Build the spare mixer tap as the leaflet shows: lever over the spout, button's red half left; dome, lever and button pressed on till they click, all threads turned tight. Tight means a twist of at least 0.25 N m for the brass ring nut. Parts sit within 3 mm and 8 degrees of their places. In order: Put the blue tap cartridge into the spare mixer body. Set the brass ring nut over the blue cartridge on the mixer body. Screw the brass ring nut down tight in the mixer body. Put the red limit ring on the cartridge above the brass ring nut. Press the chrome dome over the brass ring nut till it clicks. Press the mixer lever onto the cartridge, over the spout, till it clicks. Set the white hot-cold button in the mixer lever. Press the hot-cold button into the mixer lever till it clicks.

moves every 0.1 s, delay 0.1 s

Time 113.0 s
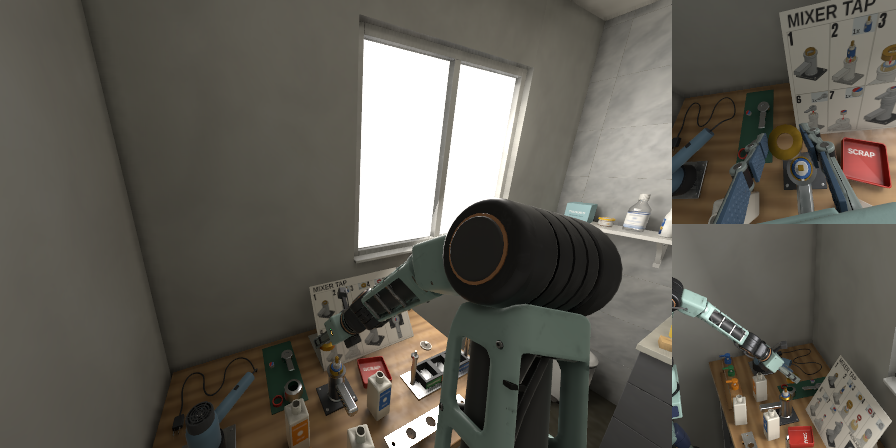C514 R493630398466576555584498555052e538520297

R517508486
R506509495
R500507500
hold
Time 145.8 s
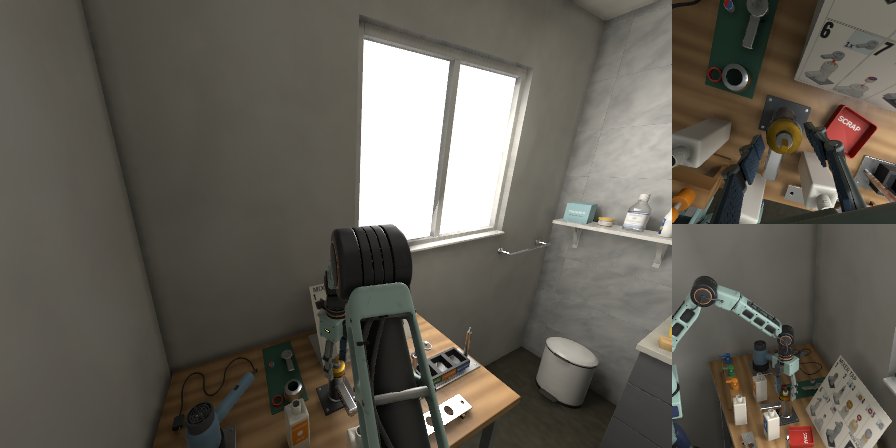C514 R499647393499600502556499583067e508530320

R500490500500498501500
R499481500501496503500
R497476500501494505477
R491480499501491507500
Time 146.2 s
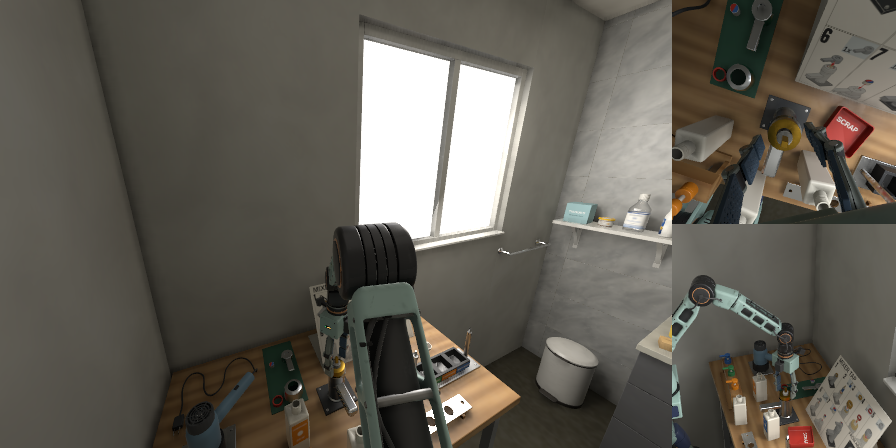C514 R499643393498600502553499585067e510529317

R484489498501488508500
R475502497501487509500
R469510496501486510500
R467515496502486511500
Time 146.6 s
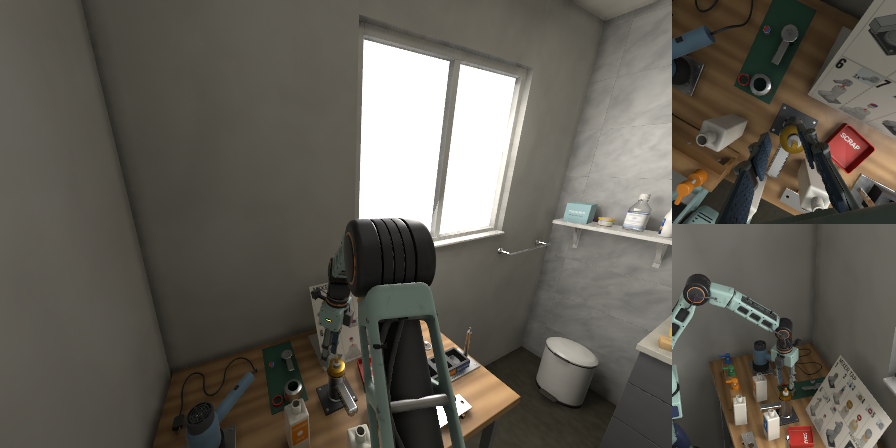C514 R492638392486599503539503592044e513527315

R466516496502486511500
R466515496502486510500
R465515496502485510500
R467515496502486511500
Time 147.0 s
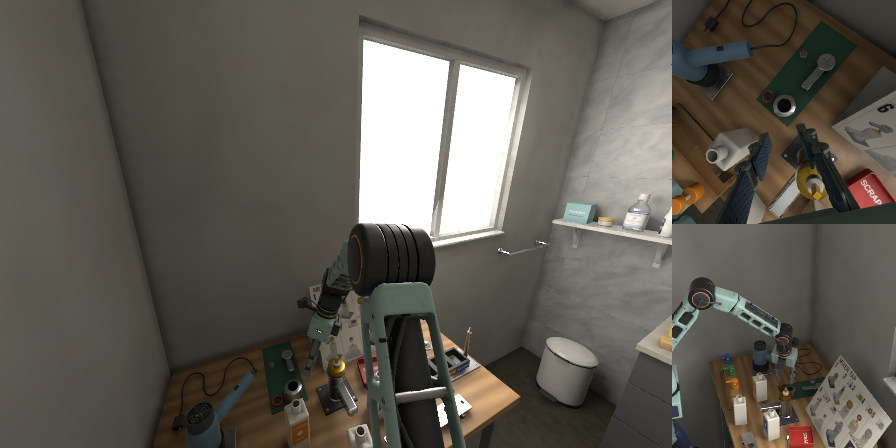C514 R478645390472596501517505598044e515530320

R467515496502486511500
R469516497502487510500
R471517496501488509500
R478519496501490508500
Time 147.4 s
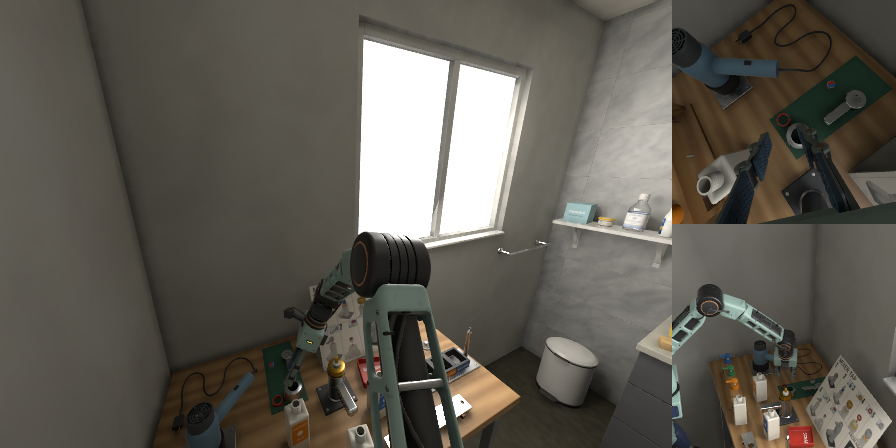C514 R464651389459591496495503600044e517536327

R486520498501492506500e510517517
R493516499501495504500
R497511500501497503500
R498505499
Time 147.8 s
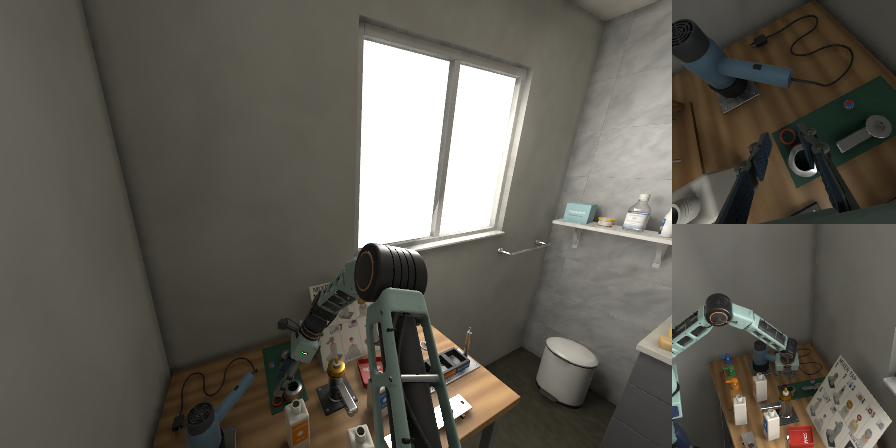C514 R457659388452587491483501598044e520543334

hold
hold
hold
R500504500
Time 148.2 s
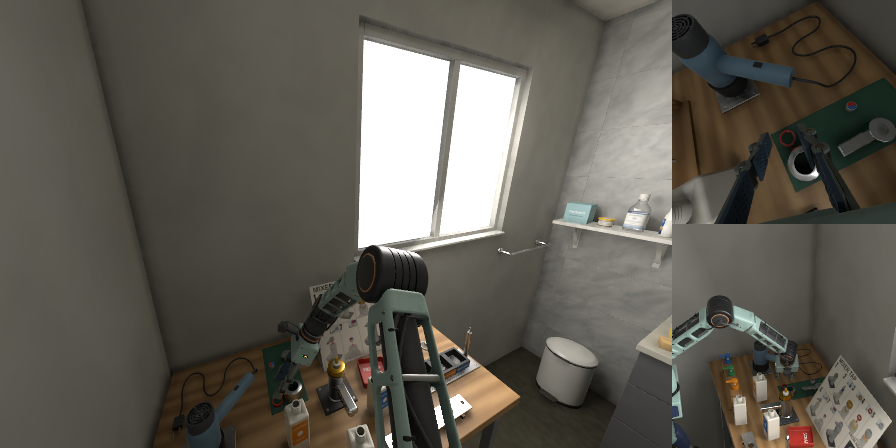C514 R456661388451586491482500598044e520544335

R499508500
R496514500
R495518499
R494520499
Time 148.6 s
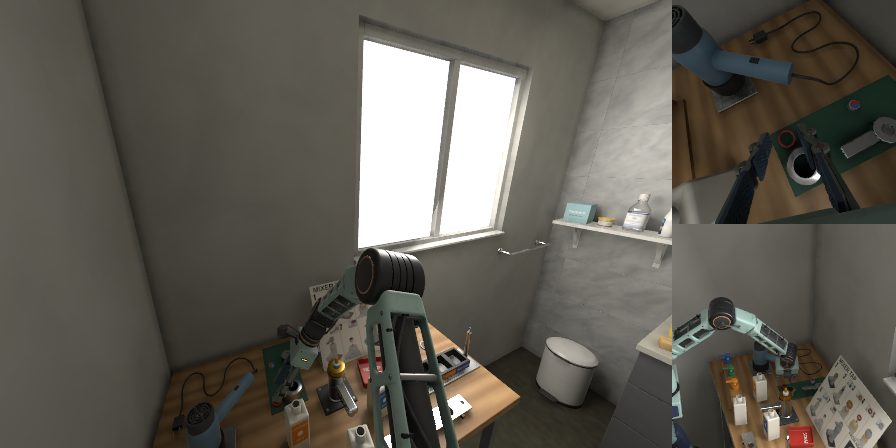C514 R455665388451586491482500598044e520546337

R495519499
R496515499
R498509499
R499504500
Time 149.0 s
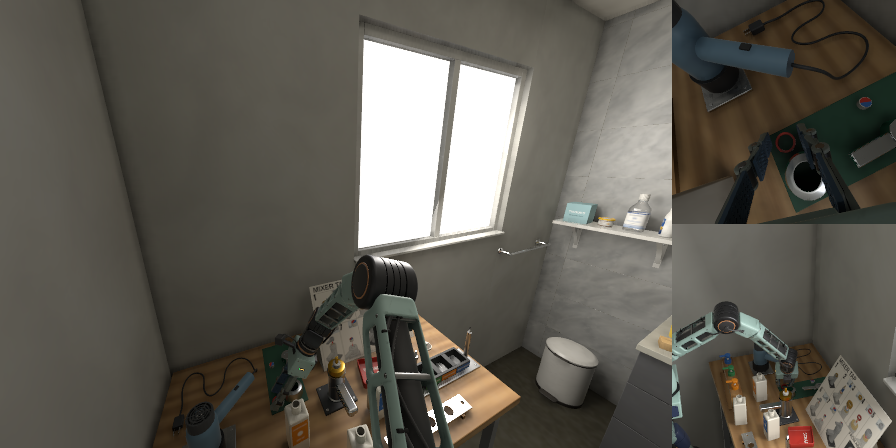C514 R453672387451586491481500598044e519551340

hold
hold
R500500500500500500485
hold
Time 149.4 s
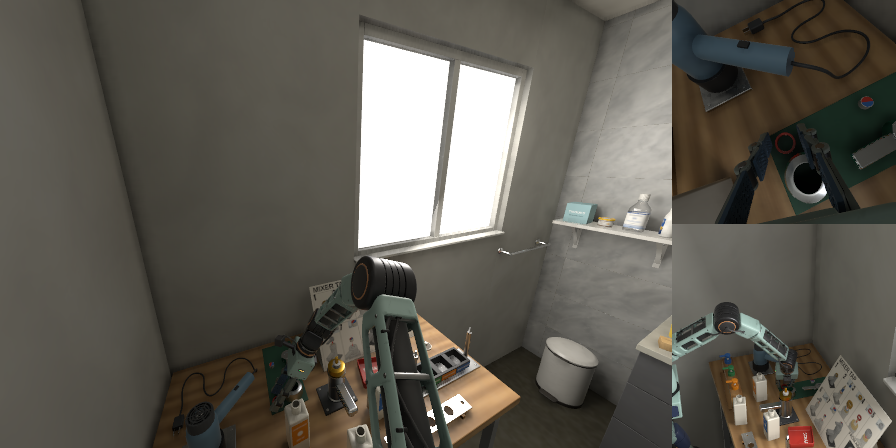C514 R453673387451586491482500598044e519551341

hold
hold
hold
hold
R500494500500502500500
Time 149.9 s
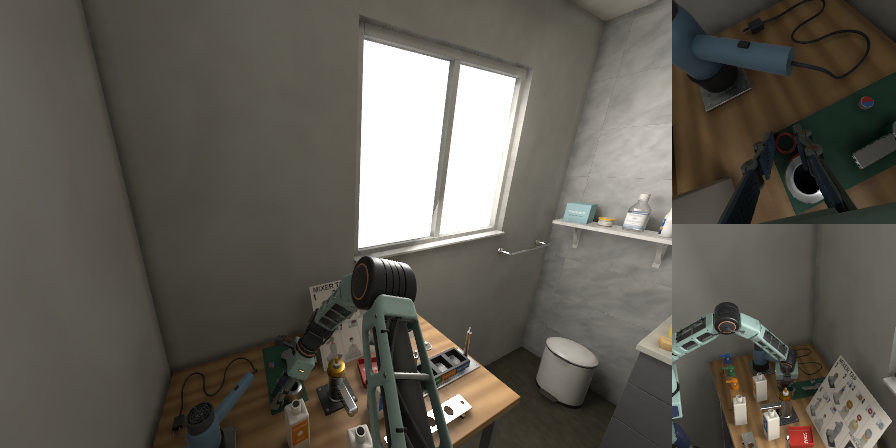C514 R453673387451586491481500598031e519551341

R501487500500504500500
R503477501500509500500
R507469502500515500500
R519464503500521500500
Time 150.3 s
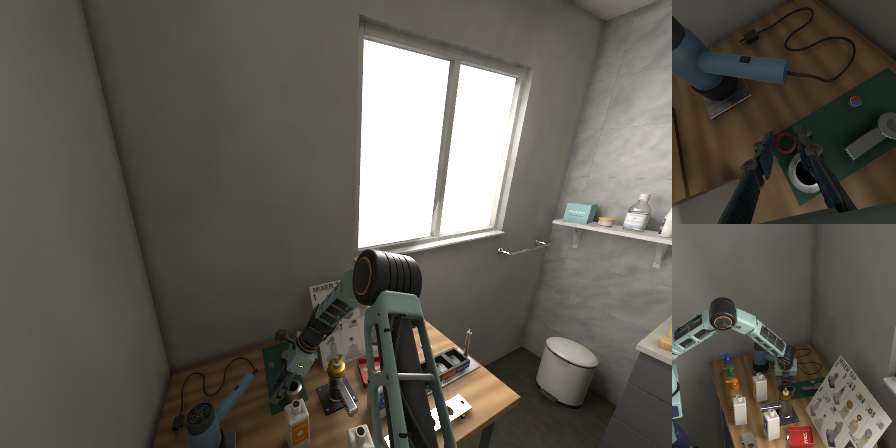C514 R454666388450586496492500600031e519547337

R531464504500526500500
R539464506500529500500
R542464506500531500500
R544466506500532500500
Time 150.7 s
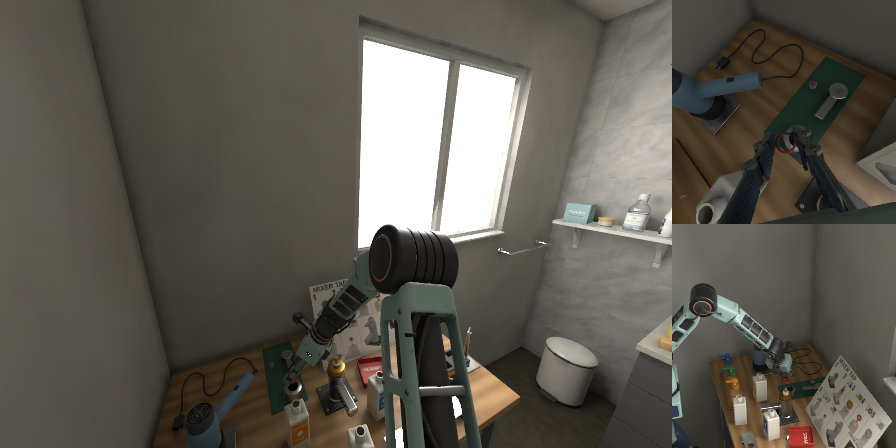C514 R468650389452586517531499595031e523531322

R544469506499532500500
R545471507499530500500
R545474506500528500500
R542479505500523500500
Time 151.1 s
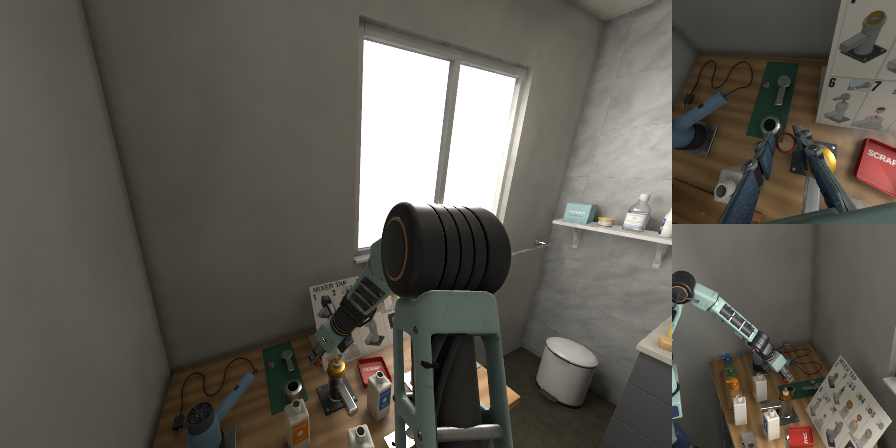C514 R487636392464585537571500570031e523520304

R534487504500517500500
R521498503500512499500
R507506501500507499500
R501507500
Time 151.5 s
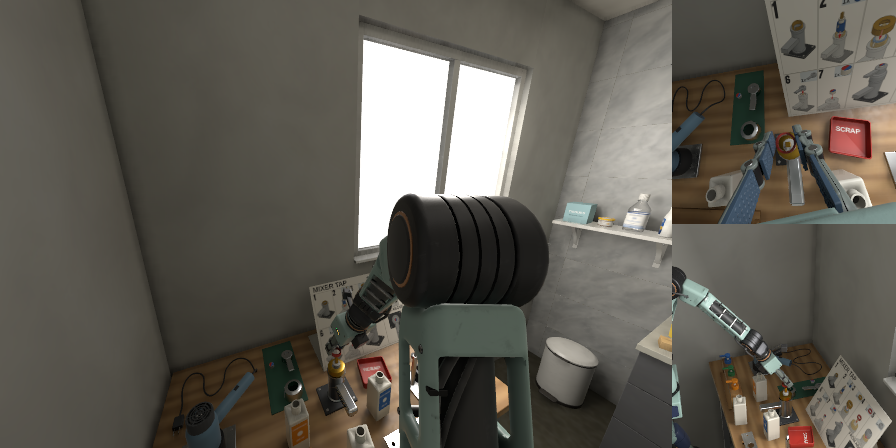C514 R499632393473585545586500552031e521517295

hold
hold
hold
R499503500
R500508500500500499500
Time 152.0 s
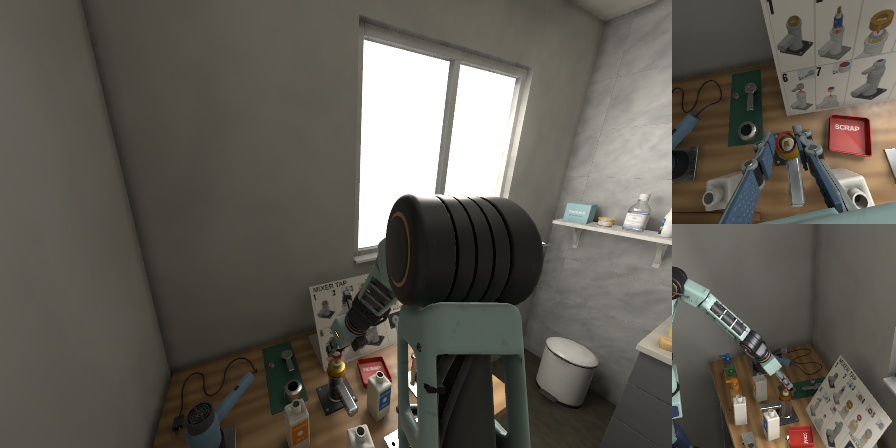C514 R500634393474585545586500551031e521517296

R500513500
R500517500500500499500
R500516500
R500513499
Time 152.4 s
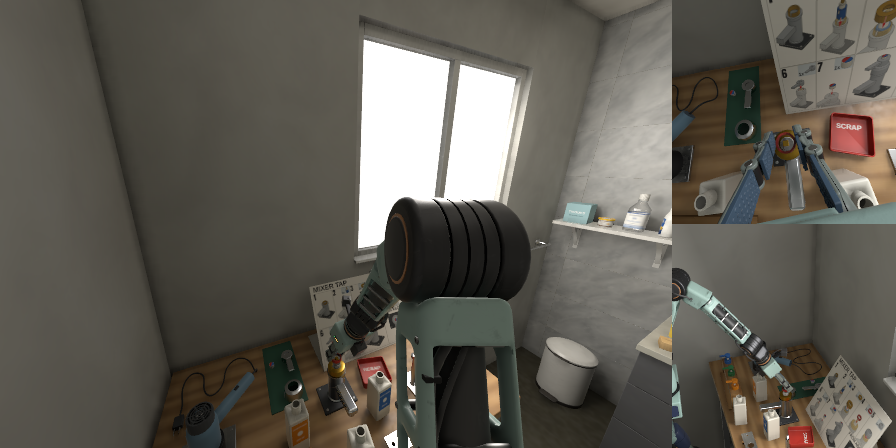C514 R499638393475585545586499551031e522518299

R500510499
R500508500500500499497
R500504501
R500501500
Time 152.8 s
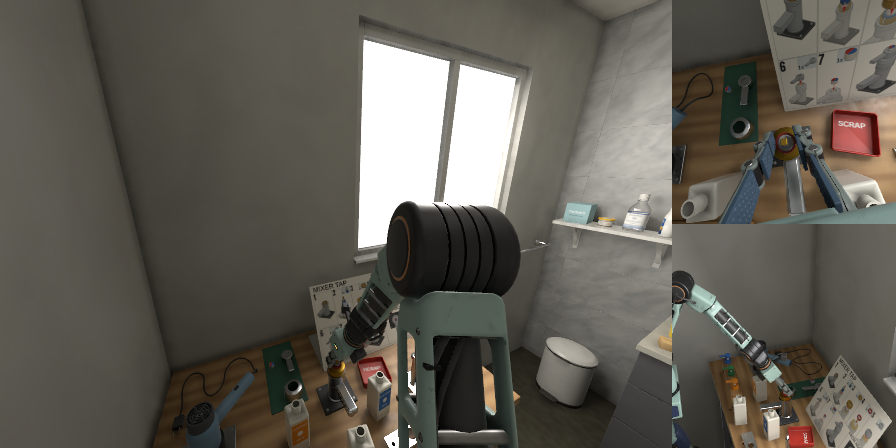C514 R499643393476586545586498551031e523520303

hold
hold
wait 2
R500501500500500500513
hold
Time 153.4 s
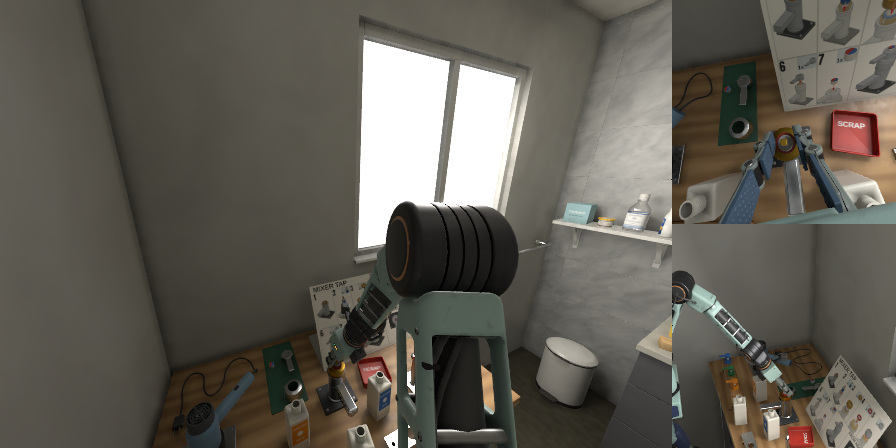C514 R499643393476586545586498551031e523520303

R500500500
hold
hold
hold
R501495499500499500500
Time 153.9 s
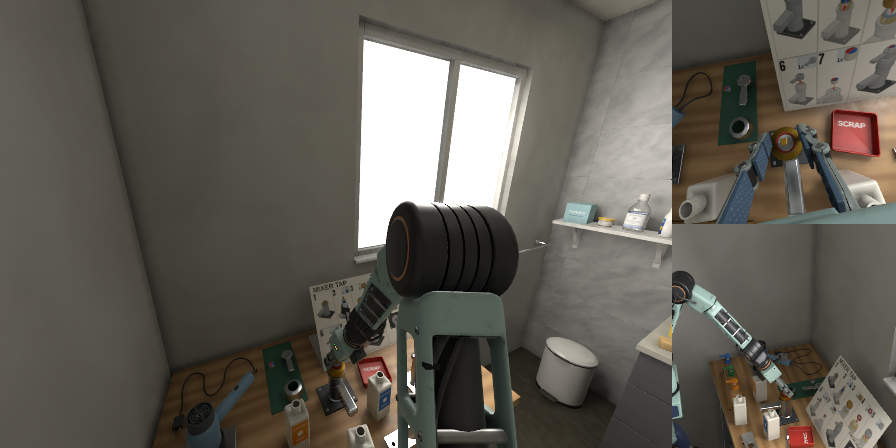C514 R499644393476586545586498551044e523520303

R501490498500498500529
R500485497500496500500
R496484496500493500500
R485494497499490500500e504501500
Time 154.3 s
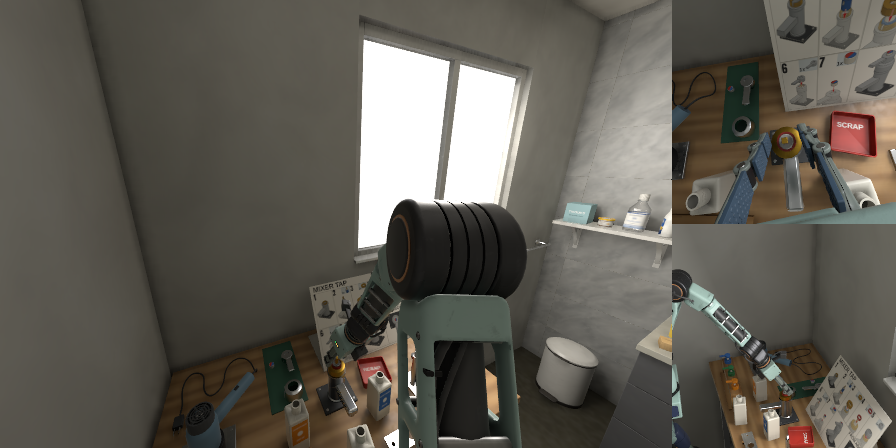C514 R500640392474586545585498553050e523519300

R473508499499487500500e505506514
R466518502499485501500e503511524
R464521502499484501500e502513528
R464522501500484501500
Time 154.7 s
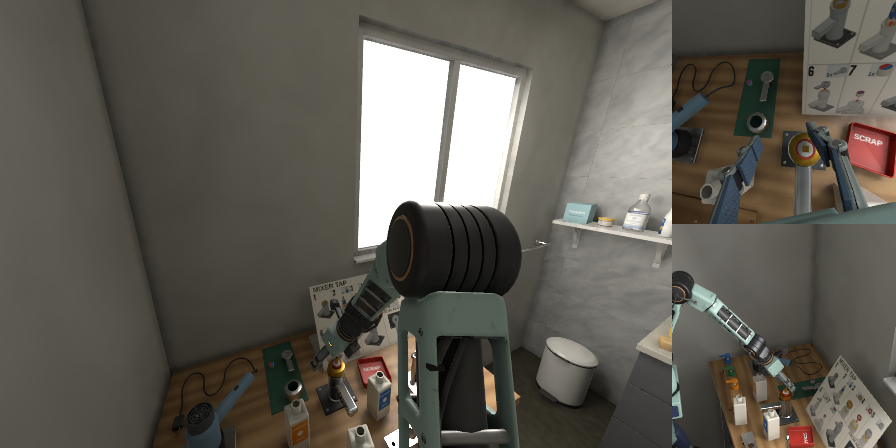C514 R490642391467586538573498568073e524520304

R463523500500484501500
R466523501500485500500
R469522502500486500500
R478522502500489501500
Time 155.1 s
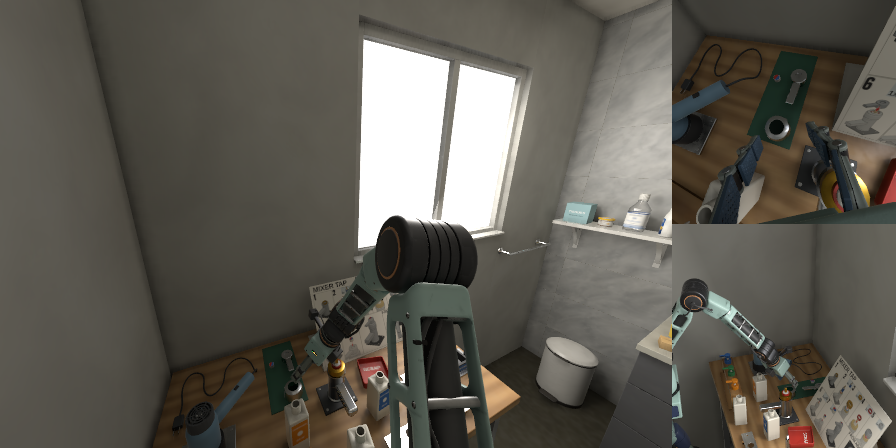C514 R476650392459586529557499582073e523528317

R486522501499491501500
R493517501500494500500
R497510501500497500500
R499505500
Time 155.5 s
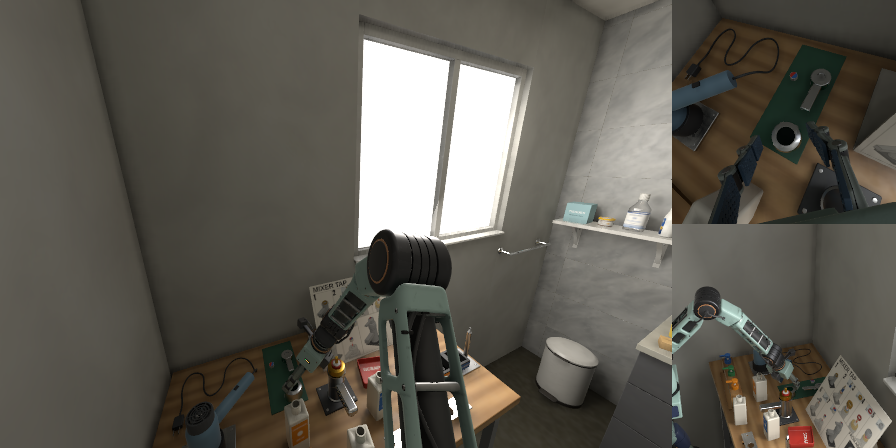C514 R467660393455587521543500590073e523535326

hold
hold
R500499500
hold
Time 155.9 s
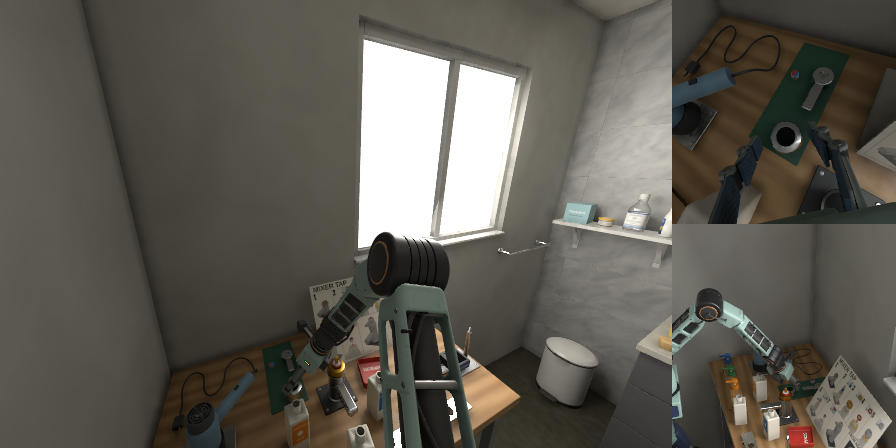C514 R467662393455587521542500591073e523536327

hold
R499503500
R498507501
R497513502
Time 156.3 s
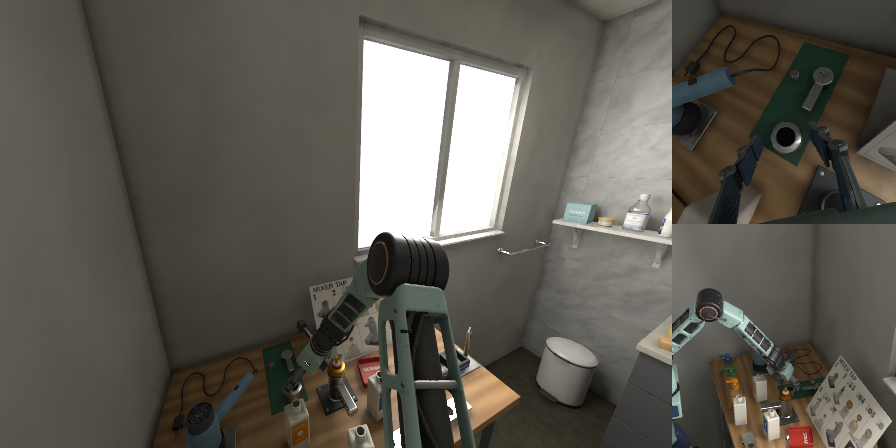C514 R467662393455587521542500591073e523536327

R496517502
R495519502
R495517502
R496513501
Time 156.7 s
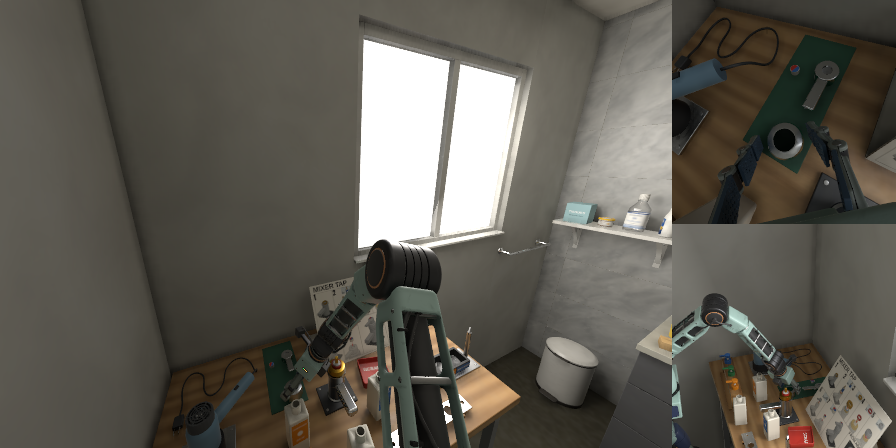C514 R465668394455587521542500591073e524540332

R497508500
R499503501
hold
hold
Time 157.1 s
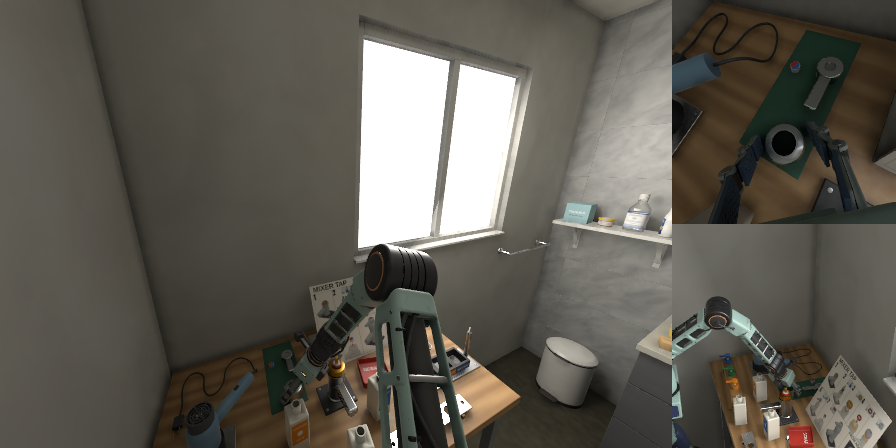C514 R464672395455587521542500591073e524543335

R500500500500500500477
hold
hold
hold
hold
